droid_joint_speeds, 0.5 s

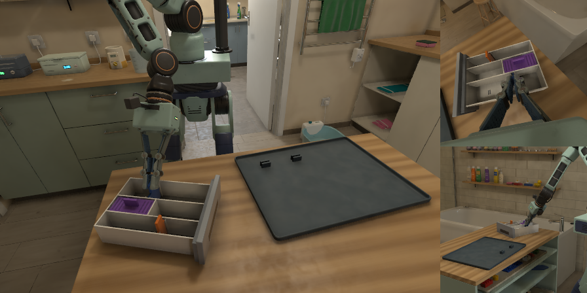R joints 37 50 41 125 41 -38 127, 580 -39 876, 61 -11 -78, -17 -99 0, 5. Torso joints 401. Base. Camera 984 144 1232, -83 -3 -55, -1 100 -5

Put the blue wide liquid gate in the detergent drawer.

[0.00, -0.01, 0.00, 0.00, 0.01, 0.01, 0.00, 0.86, 0.000, 0.000, 0.000, 0.000]
